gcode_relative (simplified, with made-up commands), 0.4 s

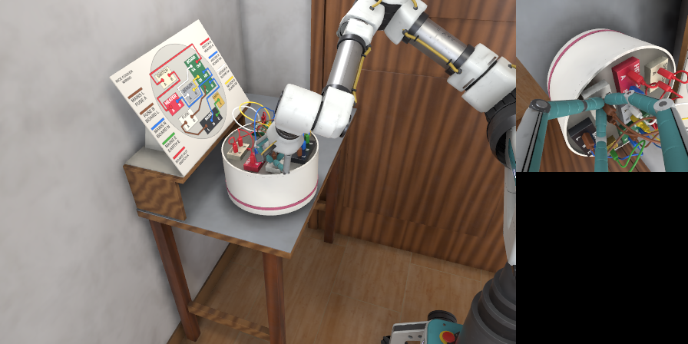R 611 -92 926, 32 -47 -82, 47 -67 57, 4, tips 0 -3 197, 10 5 199, -9 4 198. Base. Camera 339 714 1553, 29 -73 -61, -94 -32 -7

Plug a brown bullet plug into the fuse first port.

G91 G1 X0.3 Y0.4 Z-0.7 A0.0 B0.0 C0.0 S0.5
M100 (thumb) 0.0 -0.9 -0.5
